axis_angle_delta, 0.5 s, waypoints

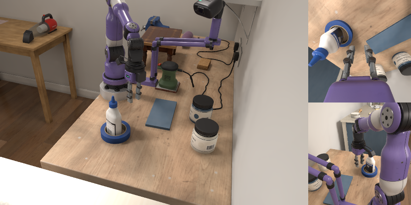R 197 158 1011, 2 -1 -100, -87 49 -2, 26. Camera 937 413 1518, -81 -19 -56, -27 96 6

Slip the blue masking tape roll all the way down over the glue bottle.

position: -3.0 1.7 3.9; rotation: 0.38 0.92 -0.09 1.1; gripper: 8.2
